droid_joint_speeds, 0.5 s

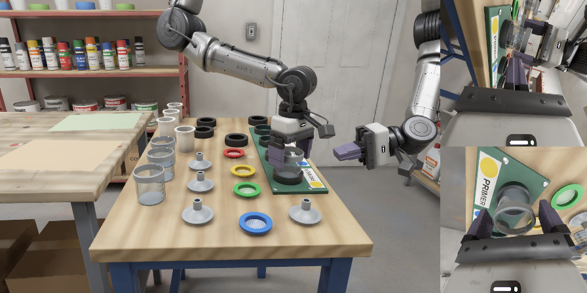R joints 2 19 -60 92 11 -77 22, 240 -70 928, 0 -1 -100, 59 -81 1, 86. L joints -2 22 -47 66 122 -52 -40, 237 54 932, 0 -97 -25, 0 -25 97, 0. Torso joints 709. Base. Camera 870 -251 1210, -93 2 -37, 2 100 0

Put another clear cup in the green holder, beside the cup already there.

[0.02, 0.19, 0.05, 0.52, 0.13, -0.35, 0.03, 0.09, 0.00, 0.00, 0.00, 0.00, 0.00, 0.00, 0.00, 1.00, -0.001, 0.000, 0.000, 0.000]
